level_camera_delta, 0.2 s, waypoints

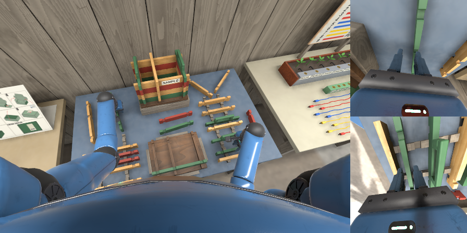R 340 850 263, 0 100 0, -23 0 97, 27. L -350 850 490, -8 96 26, -97 -1 -24, 33. Base. Head 0 62. Camera 927, 0 88 47, 100 0 0

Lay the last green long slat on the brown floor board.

R500500500 L471502527503485500500 B500500500
